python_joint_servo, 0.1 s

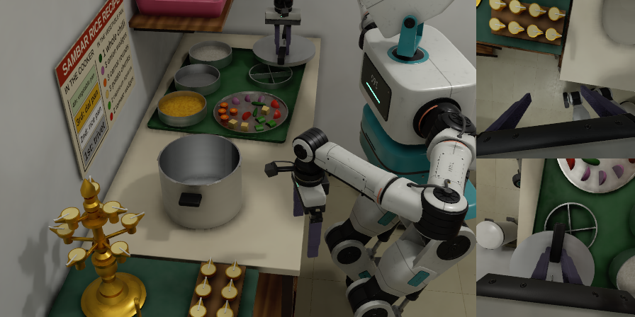R joints 36 108 -63 69 -66 72 -112, 222 -736 92, 0 1 -100, 95 -30 -1, 26. L joints 105 63 -98 119 -81 92 -125, 390 274 158, 0 0 -100, 0 -100 0, 128. Torso joints 302. Base. Camera 684 1257 1190, -11 -78 -62, -99 16 -3
right.servo_j([0.622, 1.892, -1.106, 1.212, -1.147, 1.259, -1.946])
right.gripper.move(0.026)
left.servo_j([1.837, 1.107, -1.710, 2.074, -1.419, 1.600, -2.180])
left.gripper.move(0.128)
torso.move(0.302)
base.move(0.000, 0.000, 0.000)

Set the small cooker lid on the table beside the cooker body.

right.servo_j([0.611, 1.993, -1.087, 1.475, -1.177, 1.207, -1.779])
right.gripper.move(0.000)
left.servo_j([1.837, 1.108, -1.710, 2.073, -1.419, 1.600, -2.182])
